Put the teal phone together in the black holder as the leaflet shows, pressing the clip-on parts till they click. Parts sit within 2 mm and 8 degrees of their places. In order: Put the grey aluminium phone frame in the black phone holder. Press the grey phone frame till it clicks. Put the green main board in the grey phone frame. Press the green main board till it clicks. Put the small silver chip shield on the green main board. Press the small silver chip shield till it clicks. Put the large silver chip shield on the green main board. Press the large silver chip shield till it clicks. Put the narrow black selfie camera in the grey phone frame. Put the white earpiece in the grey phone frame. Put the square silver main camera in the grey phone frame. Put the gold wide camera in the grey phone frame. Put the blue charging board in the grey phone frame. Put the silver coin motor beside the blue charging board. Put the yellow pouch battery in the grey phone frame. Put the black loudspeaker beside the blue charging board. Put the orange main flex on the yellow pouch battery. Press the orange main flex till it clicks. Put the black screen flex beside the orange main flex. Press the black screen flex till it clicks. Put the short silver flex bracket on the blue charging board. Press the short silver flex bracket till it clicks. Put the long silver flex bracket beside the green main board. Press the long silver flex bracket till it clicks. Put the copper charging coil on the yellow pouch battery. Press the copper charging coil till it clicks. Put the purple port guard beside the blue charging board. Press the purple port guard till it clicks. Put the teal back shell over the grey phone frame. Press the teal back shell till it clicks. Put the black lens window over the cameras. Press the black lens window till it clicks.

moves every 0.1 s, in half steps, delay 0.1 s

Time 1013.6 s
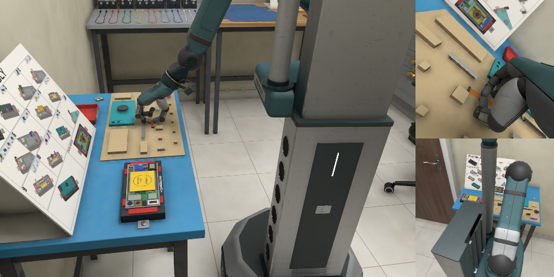C532 R460631492495600500401495484000t518536606i519552607m506543574e534504507

Rt500504500
Rt500504500
Rt500504500
Rt500501499i500497498m500501500
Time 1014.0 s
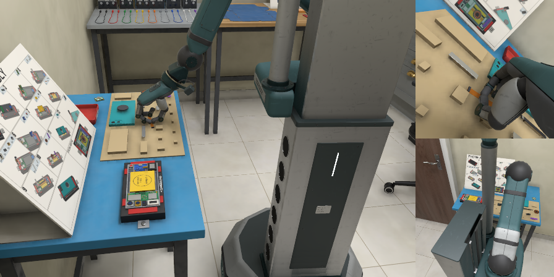C532 R460631492495600500401495484000t517540607i519552609m506543574e534504507

Rt501501499i501496498m500500498
Rm500500497
R500492500t500502499m500500497
R500478500t500502499m500500497
R503466503t500501499i500499499m500500499
R506460506500502500500t500497500i499504500m500500501
